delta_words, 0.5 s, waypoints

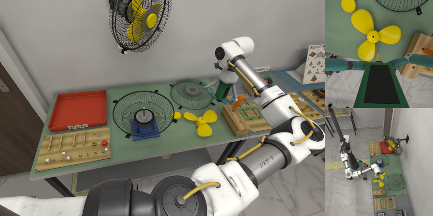R 317 582 616, 1 100 1, 100 -1 0, 26, tips 0 -20 165, 16 10 166, -17 10 165. Base. Camera 1601, 4 72 69, 100 -6 0

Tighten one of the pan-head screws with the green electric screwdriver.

R left 207 up 26 near 2 ccw 21 tipleft 1 close 14t500525483i470484478m529483479 B500500500
